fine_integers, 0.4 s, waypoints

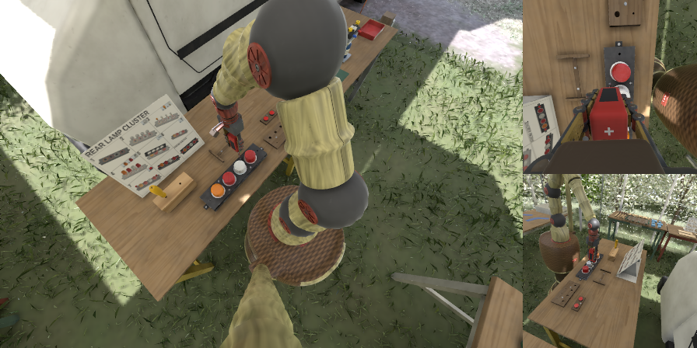R 450 -28 177, -1 0 -100, -97 -23 1, 41. Base. Camera 19 156 897, 31 -24 -92, -60 -80 0
45004,-2765,17736,24556,-19403,-136,4118,0,0,0

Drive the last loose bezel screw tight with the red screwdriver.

44903,-2763,16987,24607,-19456,-10,3186,-1,-13,0
